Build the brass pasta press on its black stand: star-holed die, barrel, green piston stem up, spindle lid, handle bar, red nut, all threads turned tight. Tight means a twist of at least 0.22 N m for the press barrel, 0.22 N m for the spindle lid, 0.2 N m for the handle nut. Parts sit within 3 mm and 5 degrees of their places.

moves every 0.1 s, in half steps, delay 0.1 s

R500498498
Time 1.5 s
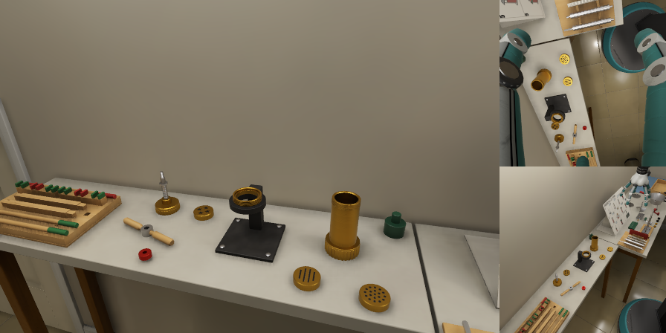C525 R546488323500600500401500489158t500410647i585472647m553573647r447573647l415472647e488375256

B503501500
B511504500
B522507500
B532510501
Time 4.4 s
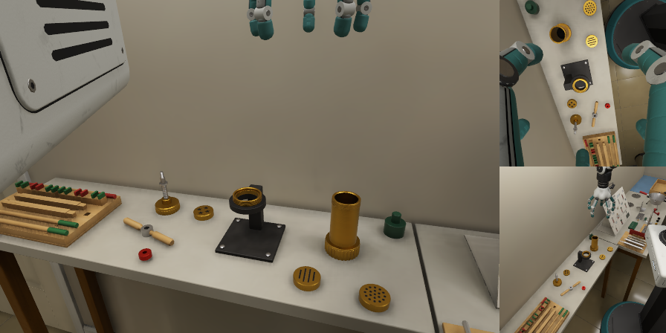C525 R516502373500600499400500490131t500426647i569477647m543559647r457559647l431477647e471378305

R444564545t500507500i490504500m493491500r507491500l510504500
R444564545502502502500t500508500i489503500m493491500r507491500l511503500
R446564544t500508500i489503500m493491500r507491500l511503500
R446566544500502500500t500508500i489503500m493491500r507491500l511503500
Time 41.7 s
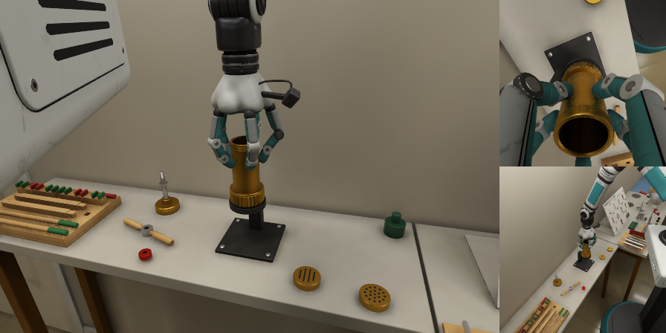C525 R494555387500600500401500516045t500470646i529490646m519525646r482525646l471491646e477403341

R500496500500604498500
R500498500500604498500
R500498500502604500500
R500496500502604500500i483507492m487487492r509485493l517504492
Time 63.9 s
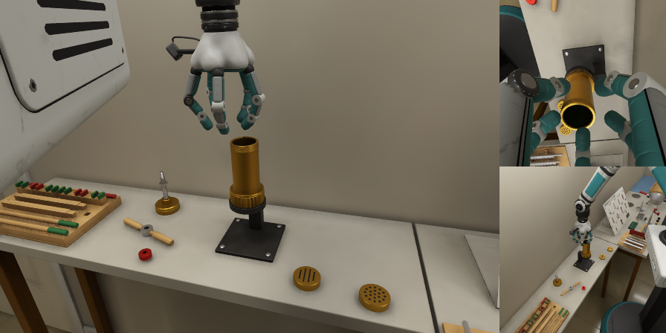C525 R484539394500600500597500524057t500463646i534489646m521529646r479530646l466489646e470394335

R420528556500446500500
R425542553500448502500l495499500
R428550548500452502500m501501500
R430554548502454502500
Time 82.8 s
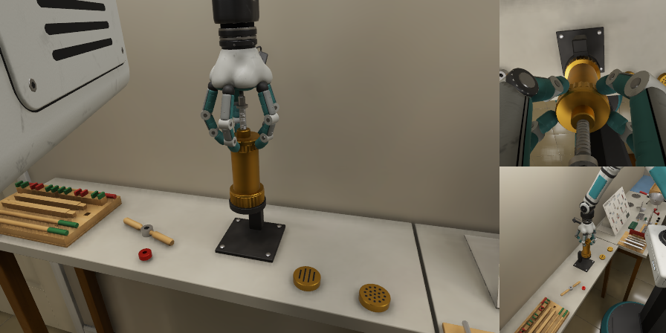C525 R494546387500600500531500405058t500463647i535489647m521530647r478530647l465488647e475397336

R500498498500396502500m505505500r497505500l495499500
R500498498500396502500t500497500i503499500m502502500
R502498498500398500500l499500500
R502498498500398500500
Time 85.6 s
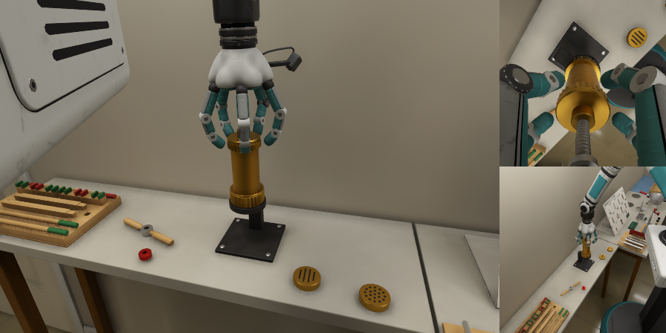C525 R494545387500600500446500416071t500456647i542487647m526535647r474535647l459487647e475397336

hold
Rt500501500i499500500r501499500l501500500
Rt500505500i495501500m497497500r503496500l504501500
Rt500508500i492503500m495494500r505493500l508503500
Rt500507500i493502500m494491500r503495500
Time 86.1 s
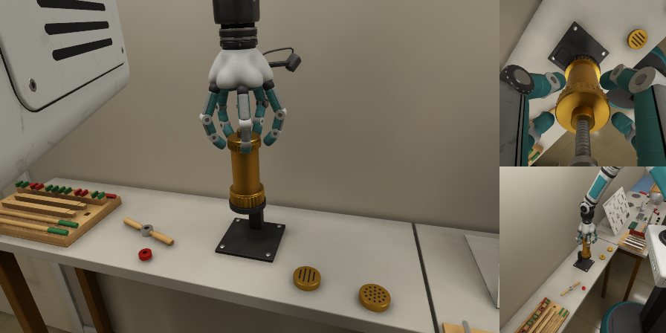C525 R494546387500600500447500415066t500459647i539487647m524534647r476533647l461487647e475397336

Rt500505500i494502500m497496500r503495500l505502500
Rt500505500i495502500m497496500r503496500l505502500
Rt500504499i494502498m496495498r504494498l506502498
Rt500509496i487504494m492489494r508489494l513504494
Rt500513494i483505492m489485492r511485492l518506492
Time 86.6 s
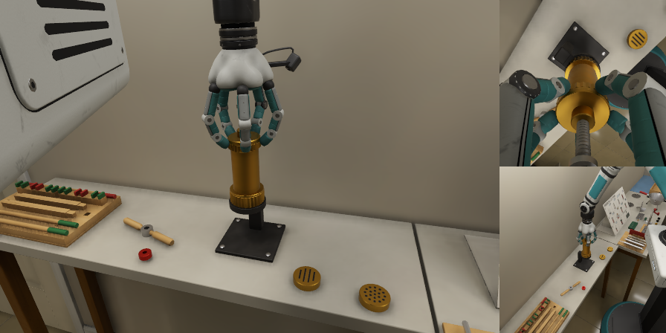C525 R494546387500600500447500415055t500465647i533489647m521529647r479529647l466489647e475397336

R500498498500532500500
R500496498500574500500i483505493r511485493
R500496498500598500500i483506493m489486493l518505493
R500496498500604500500l518504493
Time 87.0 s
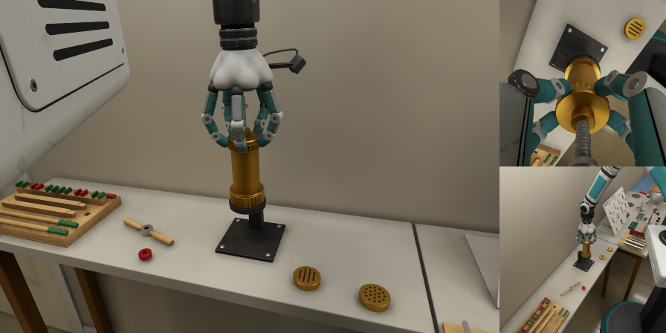C525 R494546387500600500426500433053t500466646i532489646m521528646r480528646l467490646e475397336

R500496498500604500500
R500496498500604500500
R500496498500604500500
R500496498500604500500
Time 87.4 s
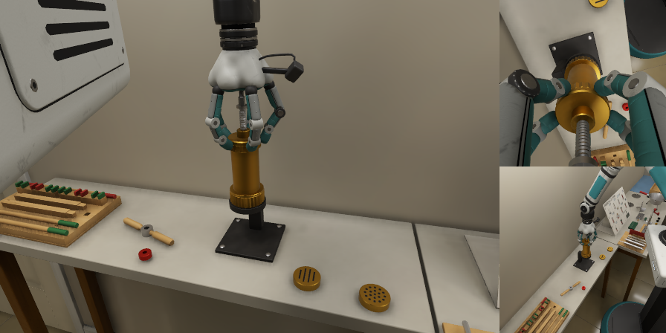C525 R494546387500600500400500506053t500466646i532489646m521528646r480528646l467490646e475397336

R500496498500604500500
R500496498500604498500
R500496498500604500500
R502496500500604500500
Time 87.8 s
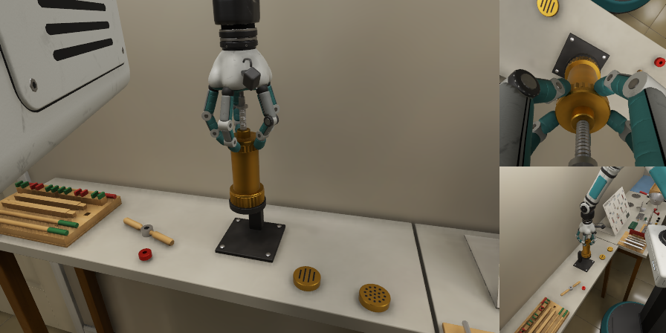C525 R494546387500600500435500576053t500466646i532489646m521528646r480528646l467490646e475397336

R502496498500604500500i484507493m488487493r509484493l518504493
R500496498500604500500
R502496498500604500500
R502496498500604500500
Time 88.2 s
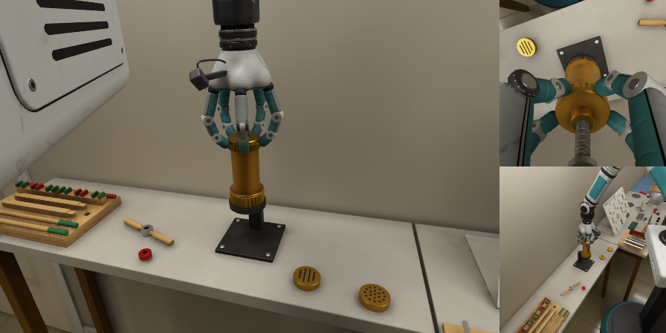C525 R493546387500600500509500600053t500466646i532490646m520528646r479528646l467489646e475397336

R502496498500604500500
R502496498500604500500
R502496498500604500500
R502496498500604500500
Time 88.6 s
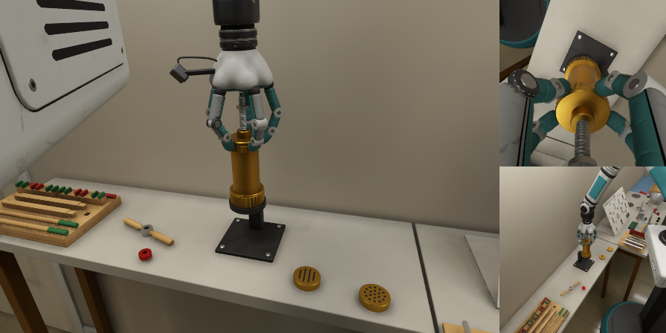C525 R493546387500600500577500563053t500465646i533490646m520528646r479528646l467489646e475397336

R502496498500604500500
R502496498500604500500
R502496498500604500500
R502496498500604500500
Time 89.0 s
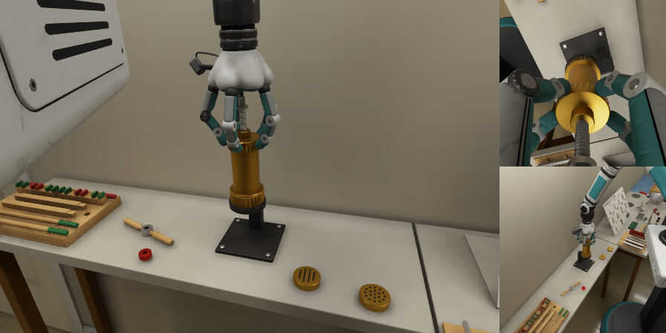C525 R494546387500600500599500489053t500465646i532490646m520528646r479528646l467489646e475397336

R502496498500604500500
R500496498500604500500i483505493m490486493r511486493
R500496498500604498500
R500496498500604498500
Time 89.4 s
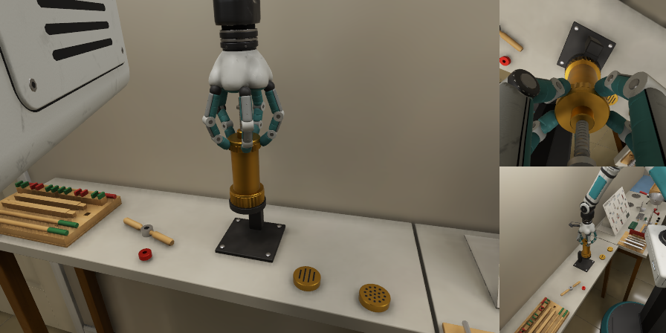C525 R494546387500600500561500421053t500465646i532490646m520528646r479528646l467489646e475397336

R500496498500604500500
R502496498500586500500
R500496498500546500500
R500496498
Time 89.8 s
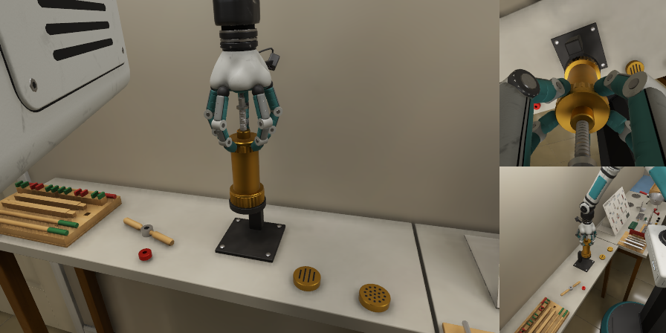C525 R494546387500600500498500400053t500465646i532489646m520527646r480528646l467489646e475397336

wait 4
R500494498
Ri484506493r509484492
hold
hold
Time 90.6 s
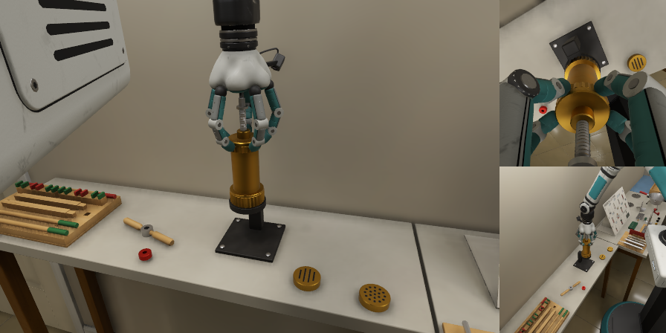C525 R494546387500600500487500401053t500465646i532489646m520527646r479528646l467489646e475397336

Rt500508497i490504496m493492496r506491496l512502496
R500494498500498500500t500501500i498501500m499499500r501498500l502500500
R500494498500492500500t500499500i501500500m501500500r500501500l499500500
R500494498500482500500m501500500
R500496498500454500500t500499499i500499499m500500499r500500499l499500499
R500498498500424500500i500499500m500500499r500501500
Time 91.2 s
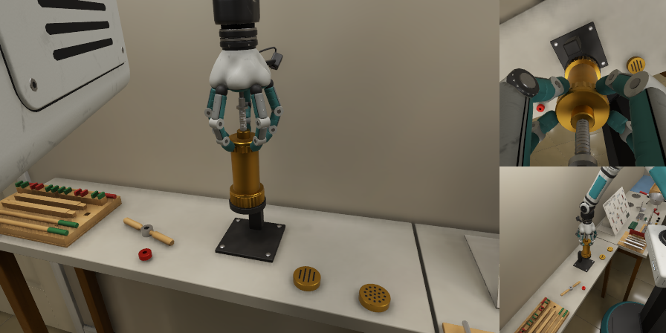C525 R494546387500600500494500400057t500464647i534489647m521529647r478529647l465489647e475397336

R500500498500406500500t500496500i503498500m502503500r498503500l496499500
R500500498500402500500t500494500i508497500m505506500r496506500l494498500
R500498498500400500500i507498500
R501498496500400502500t500497500i504499500m503503500r498503500
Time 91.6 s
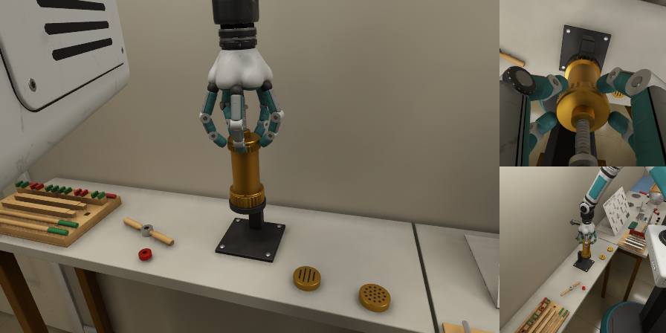C525 R494546387500600500556499417063t500460646i537487647m523532646r477532647l462488646e475397336

R501498496500400502500m501501500
R500498498500400500500
R500498498500400500500
R500498498500400500500
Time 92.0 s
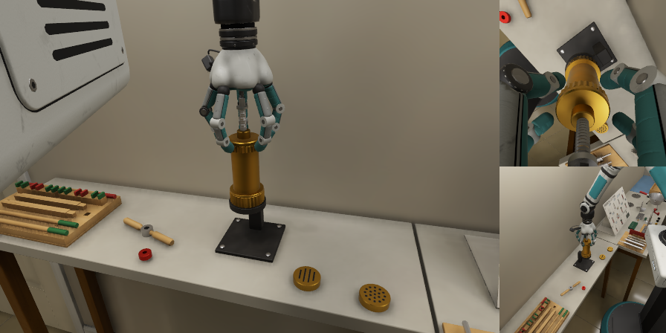C525 R494546387500600500598500480070t500457646i541486647m526535646r475535647l459487646e475397336

R502498498500400500500
R502498498500400500500
R500500498500400500500
R500500498500400500500
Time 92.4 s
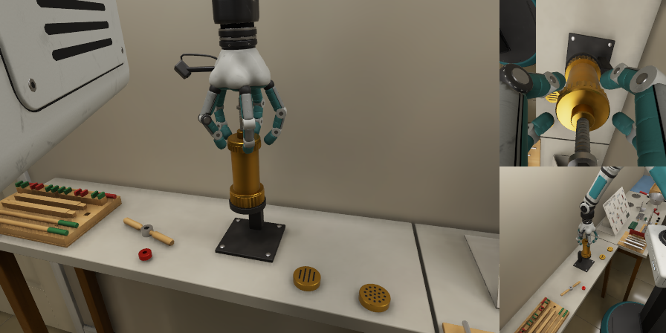C525 R494546387500600500584500554070t500457646i541486647m526535646r475535647l459487646e475397336

R500498498500400500500
R502498498500400500500
R502498498500414500500
R500498498500454500500
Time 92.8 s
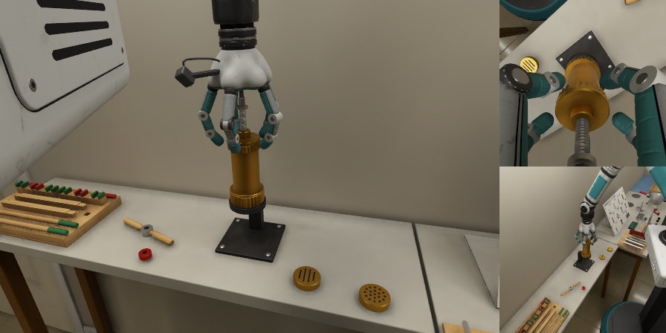C525 R494546387500600500523500597070t500457646i541486647m526535646r475535647l459487646e475397336

hold
hold
hold
hold
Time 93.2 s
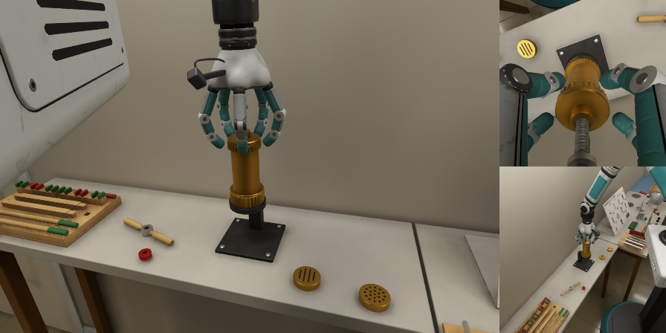C525 R494546387500600500503500600070t500457646i541486647m526535646r475535647l459487646e475397336

hold
R502500498
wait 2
Ri499501500m499500500r501499500l501500500
Rt500503500i496502500m497497500r503496500l504501500
Rt500507500i493503500m495494500r505494500l507502500
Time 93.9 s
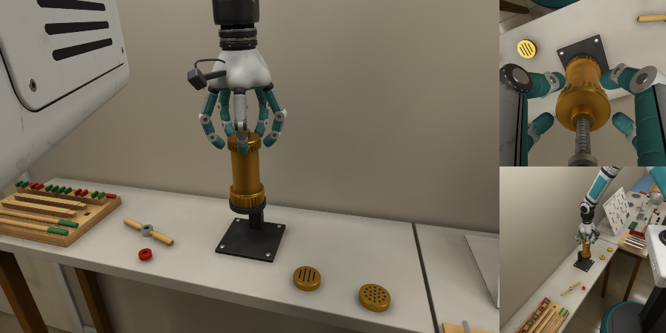C525 R494546387500600500503500600070t500457646i541487647m526535646r475535647l459487646e475397336

Rt500510500i490503500m494492500r503496500l510503500
Rt500504500i495501500m498497500r503496500l504501500
Rt500499500i499500500m497496500r503496500l504502500
R500500498t500503499i494502498m497496498r503495498l505502498
Rt500509497i487504495m493490496r507491496l512504496
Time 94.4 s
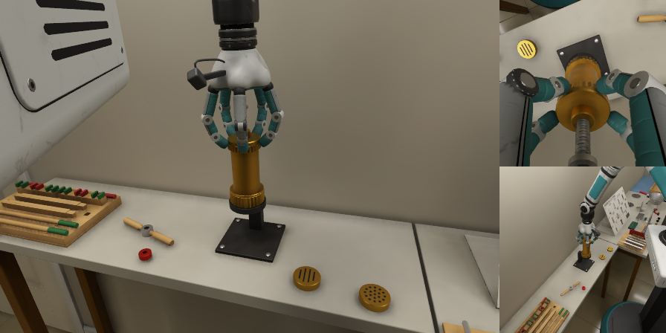C525 R494546387500600500503500600056t500463646i535489647m521529647r479529647l466489647e475397336

R499498496500502500500t500514495i480506491m489485492r511485492l518506492
R500498498500532500500
R500498498500570500500i482506493
R500498498500590500500
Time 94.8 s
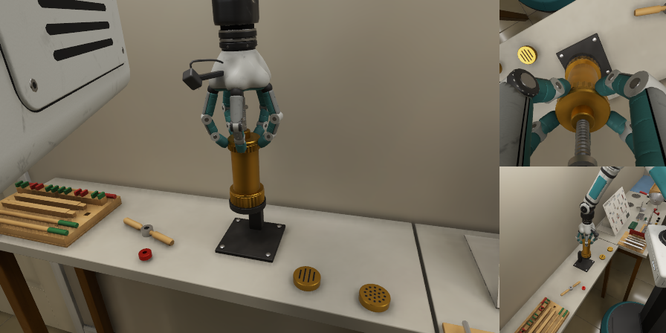C525 R494546387500600500521500598053t500465646i533489646m520528646r480528646l467490646e475397336

R500498498500594500500
R500498498500594500500
R500498498502594500500
R500498498502594500500
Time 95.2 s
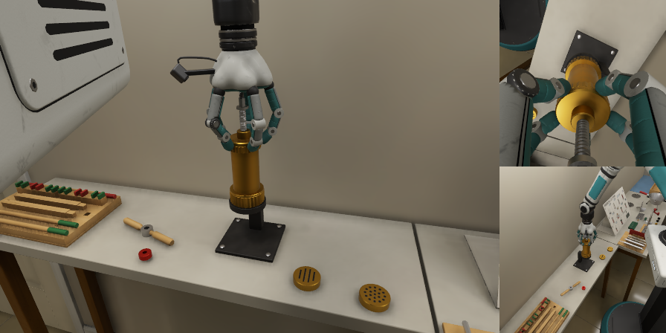C525 R494546387500600499580500560053t500465646i533489646m520528646r480528646l468490646e475397336

R500498498500592500500
R500498498500592500500
R500498498500594500500
R500498498502594500500
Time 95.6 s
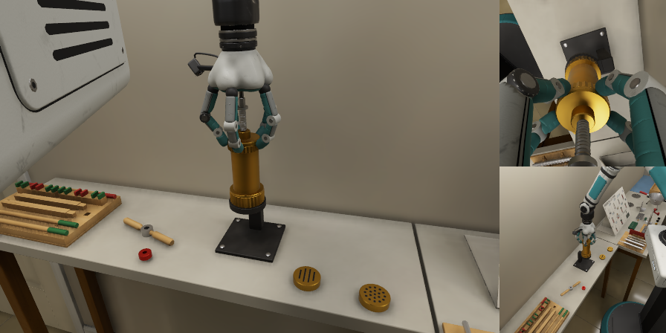C525 R494546387500600499600500502053t500466646i533489646m520528646r480528646l468490646e475397336

R500498498502594500500
R500498498500594500500
R502498498500594500500
R502498498500584500500i482508493m487487494r507484494l517502494
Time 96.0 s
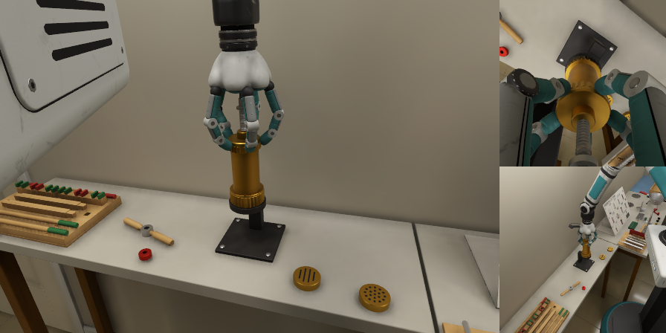C525 R493546387500600500571500429053t500465646i533488646m522527646r482529646l467492646e475397336

R502498498500572500500i484511493m485489494l518499494
R500498498500558500500i486513493m483492493r503481493l520495493
R498498498500546500500i487515493m482494494r499479493l522490493
R500498498500530500500i488517494m480496494r496477494l522489493
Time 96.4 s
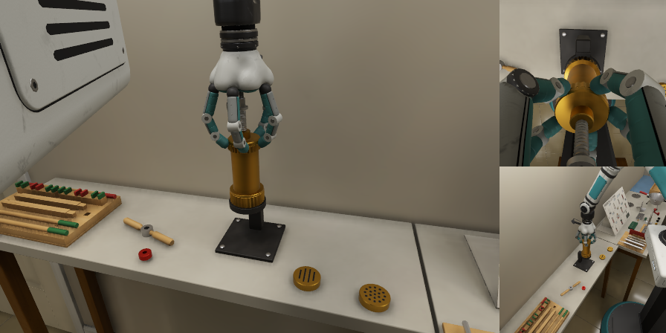C525 R494546387500600500530500405053t500465646i530485646m525523645r488533645l465495646e475397336

R497498497i489517494r495475493l522493492
hold
Ri486511493m485492494r502481493l522496492
Rt500511496i487507494m488493495r504485494l518498493
Rt500505499i495503498m495497498r501493498l508499498
Rt500499500i500499500m500499500r501500500l500499500
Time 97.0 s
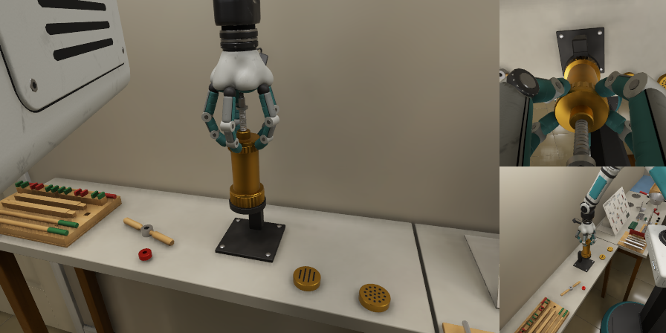C525 R494546387500600500523500403053t500465646i532490646m520527646r481528646l466491646e475397336

R500496498m500501500r499500500l499499500
R500496498500502500500t500499500i501500500r499500500
R500498498500500500500t500499500m500501500r499500500l499499500
R500496498t500498500i502500500m501501500r498501500l498499500
R500484498t500494500i507498500m504506500r495505500l495498500
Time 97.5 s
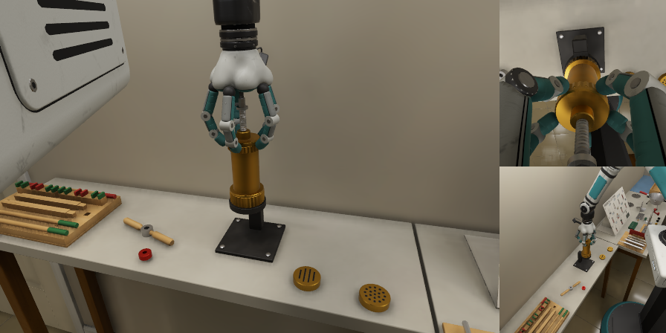C525 R494546387500600500522500402057t500463646i534489647m522529646r480530647l464490647e475397336

R500466498500502500500t500494500m504507500r494506500l495497500
R500438498r496504500
R499416496500502500500i503499500l498498500
R499416496
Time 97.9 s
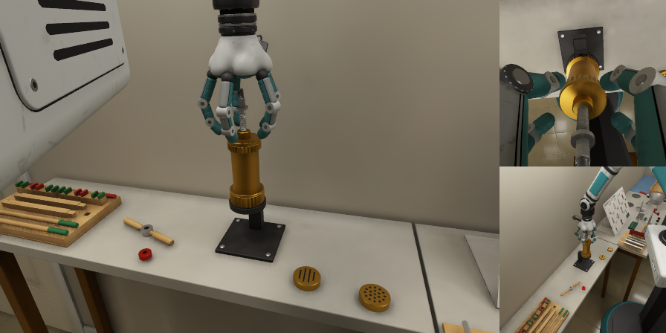C525 R494538387500600500521500402070t500457646i541487647m525535646r475535647l459488647e473393331

R498428498
R481440498500492500500
R461450498500482500500
R442470496498472500500
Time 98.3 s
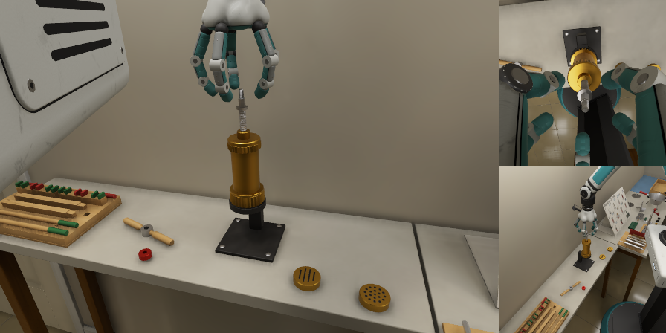C525 R492522387500600500523500403072t500456646i542487647m526536646r474535647l458487647e469385321

R433492494498464500500
R429524493500452500500
R427550495500440502500
R430568499500434502500
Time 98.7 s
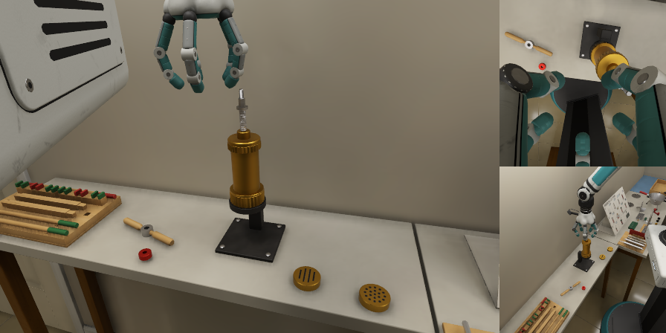C525 R477521386501600500549500413072t500456646i542487647m526536646r474535647l458487647e463383319

R437578503500432500500
R444582508500428500500
R448582513500426502500
R448582517500424502500
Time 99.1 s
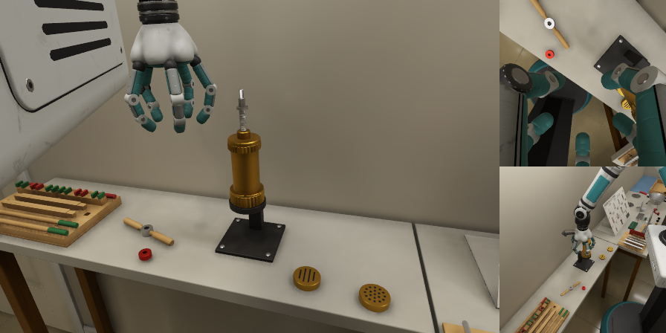C525 R463538388501600499587499450072t500456646i542487647m526536646r474535647l458487647e458390332

R451582519502422502500
R451584519502420502500
R451584519500420502500
R449582521500418502500
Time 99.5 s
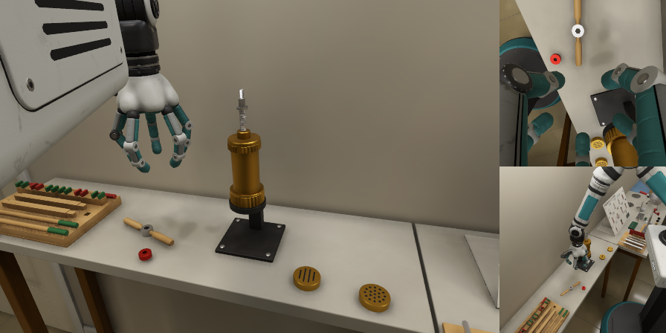C525 R451557392501600500600500508072t500456646i542487647m526536646r474535647l458487647e452403346

R449582519502418502500
R452582516502424502500
R458580513500430500500
R472566510500450500500
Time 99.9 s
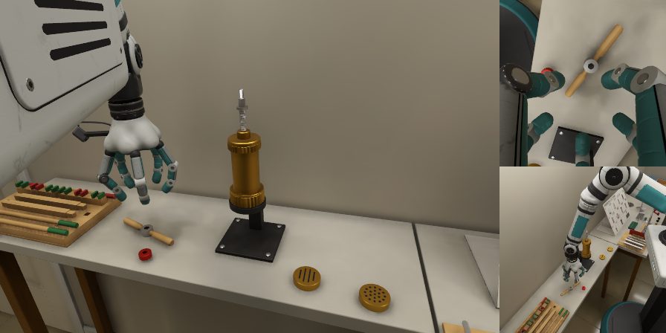C525 R440576397500600500577500564072t500456646i542487647m526536646r474535647l458487647e445420356

R485548505502474502500
R496526501502490502500
R502508498
hold
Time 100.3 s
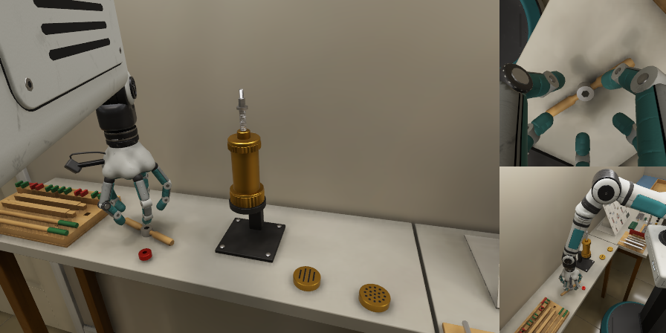C525 R435588398500600500558500582072t500456646i542487647m526536646r474535647l458487647e441430360

R502498498500500500500
hold
Ri499500500r501499500l501500500
R502510498t500504500i496501500m498497500r502497500l504501500
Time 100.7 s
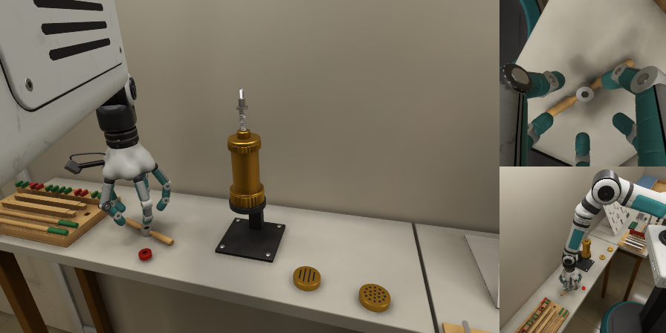C525 R435588398500600500558500582072t500456646i542487647m526536646r474535647l458487647e441430360

R503526497t500503499i495501499m498496499r503496499l505501499
R503540497t500500501i499500500m500500501r500499500l501500500
R503548497t500501500i499500500m499499500r501499500l501500500
R503544497t500504499i495502499m497496499r503496499l505502499
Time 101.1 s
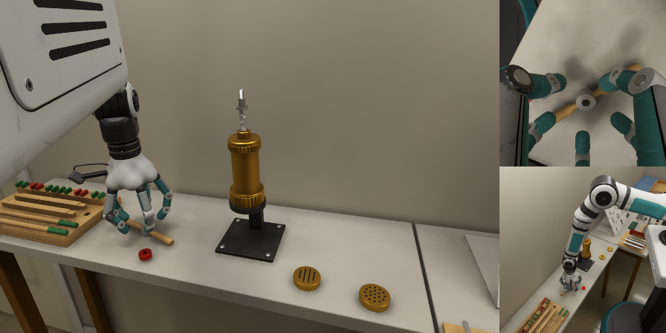C525 R435593398500600500558500582066t500459646i538488646m524533646r476533646l462487646e441435362

R502532498t500501500i499500500m500499500r501500500l500501500
R502516498m500500501r500501500l499500500
Rt500499501m500501501l498499501
hold
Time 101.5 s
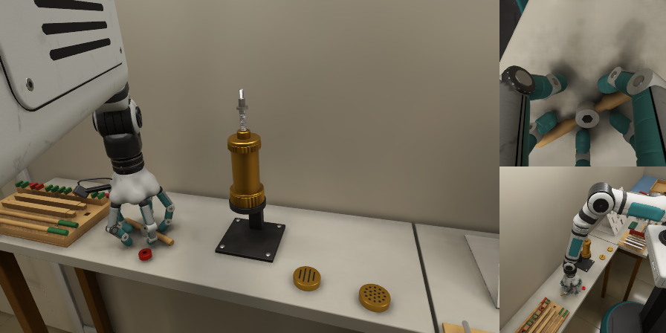C525 R435601398500600500558500582064t500460646i537488646m524533647r477532646l462488646e441442364

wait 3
R502498500
hold
hold
Rt500501500i500500501m499498500l502501500
Rt500505500i496501501m497496500r502497501l505502500
Rt500508500i493502500m495493500r504494501l508503500
Rt500510500i490503500m494492500r506492500l510503500
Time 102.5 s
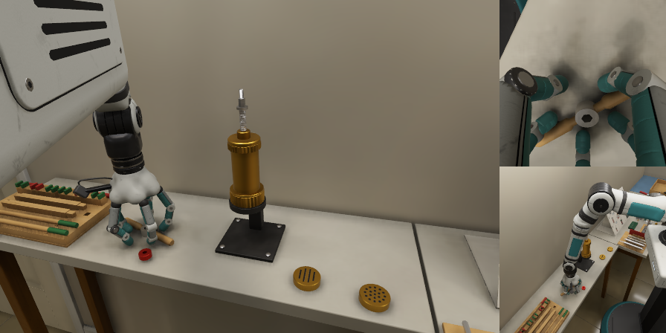C525 R435601398500600500558500582059t500463647i536488647m522530647r477532647l465489647e441442364

Rt500511500i489504500m494491500r507490500l511503500
Rt500511500i489504500m493490500r507490500l511504500
Rt500511500i488504500m493490500r507490500l511504500
Rt500506499i493502499m496495499r504495499l506502499
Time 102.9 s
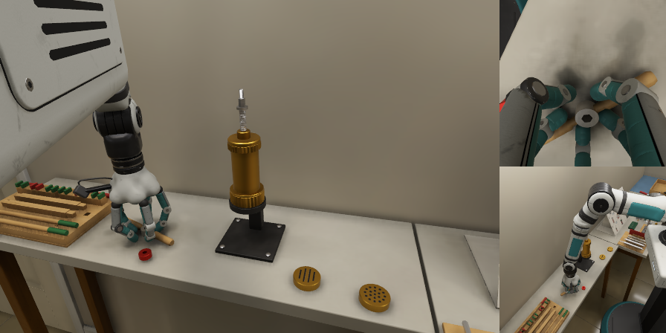C525 R435601398500600500558500582034t500477647i524492647m515520647r485521647l477492647e441442364

Rt500505500i493502499m500500499r501500499l506502499
Rt500502499i496502498m495495497r505495497l504502498
Rt500505497i492503495m492490494r508491494l508503495
Rt500508494i488505492m489486491r511486491l512505492
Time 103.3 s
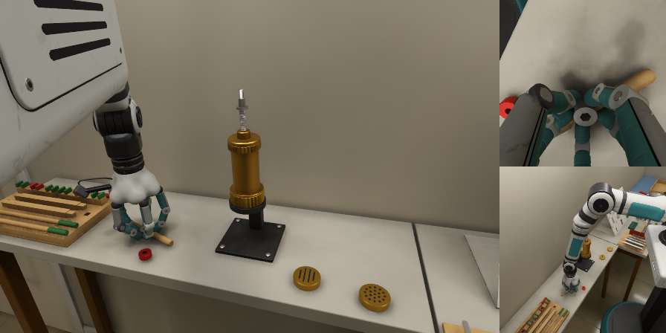C525 R435601398500600500558500582026t500483646i516494646m514518647r486518647l483494646e441442364

Rm489486491r511487491l512505492
Rt500505497
R504496499l511506494
R504482499m488488492
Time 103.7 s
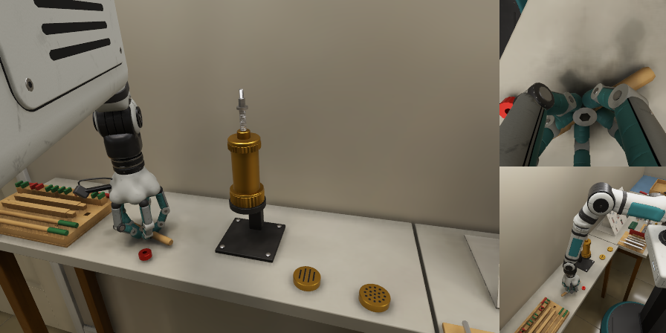C525 R435601398500600500558500582022t500485644i515493645m514516646r487517646l485493645e441442364

R505464497
R517440492
R532420489
R544410486
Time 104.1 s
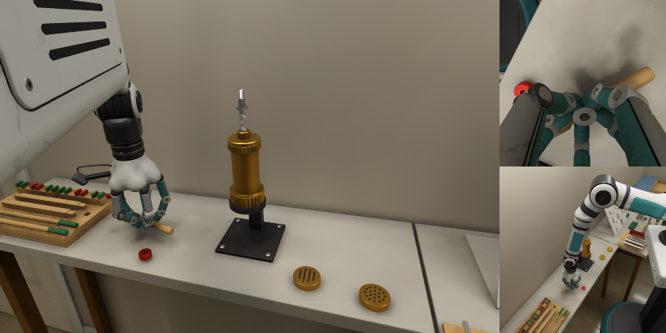C525 R438591397500600500558500582022t500485644i515493645m513516647r487517646l485493645e442435362

R550410483
R551412481i490506494
R553412480
R554412482m488488491r511488492
